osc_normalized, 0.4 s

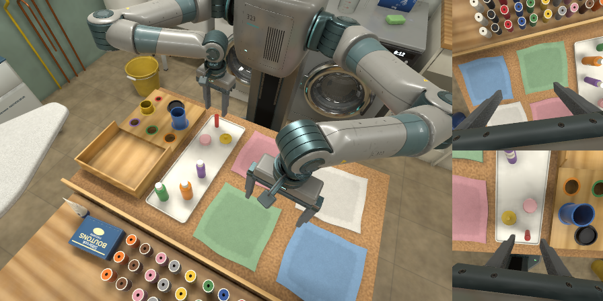R 378 -47 907, 0 0 -100, 0 -100 0, 62. L 658 308 1003, 0 0 -100, 0 -100 0, 128. Base. Camera 921 319 1585, -49 -29 -82, -53 85 2

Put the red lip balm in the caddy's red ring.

[0.000, 0.000, -0.259, 0.000, 0.000, 0.000, 0.03, 0.001, -0.002, 0.000, 0.000, 0.000, 0.000, -1.00, 0.000, 0.000, 0.000]
